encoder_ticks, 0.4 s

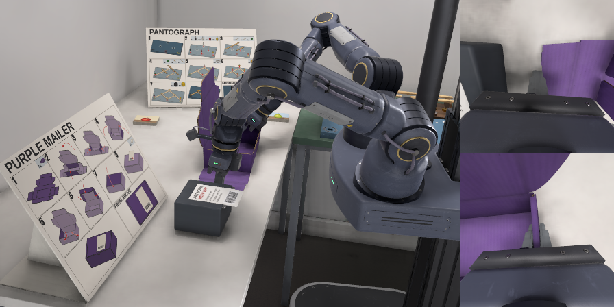R joints 63 61 57 129 -141 55 89, 467 -267 23, 63 -4 -77, -7 -100 0, 10. L joints 13 58 36 104 -75 53 62, 469 87 13, 11 0 -99, -14 -99 -2, 0. Torso joints 455. Base. Camera 333 1276 677, 8 -90 -42, -99 -11 4
2770,2740,2696,3516,442,2675,3057,10,2191,2709,2459,3227,1191,2652,2754,0,455,0,0,2048

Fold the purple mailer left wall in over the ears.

2776,2762,2690,3520,393,2691,3076,9,2155,2662,2387,3376,860,2537,3112,0,454,0,0,2048
